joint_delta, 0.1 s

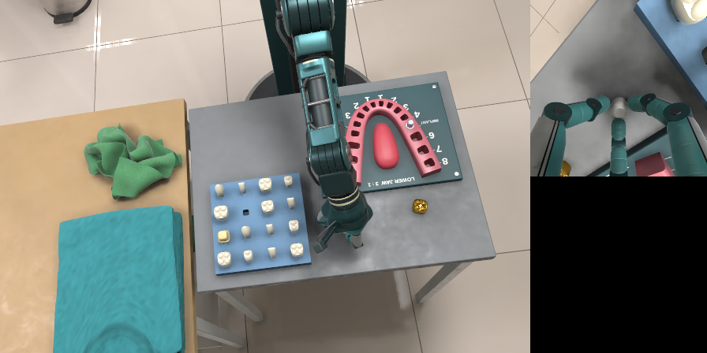R joints -9 27 45 18 -34 153, 561 94 23, 0 0 -100, -91 -41 0, 25, tips 0 -21 152, 18 11 152, -18 10 153. Torso joints 824. Base. Camera 868 64 1110, -36 -13 -92, -3 99 -12

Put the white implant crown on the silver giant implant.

R500505478509518489491t500505500i496498500m505497500 B500500500
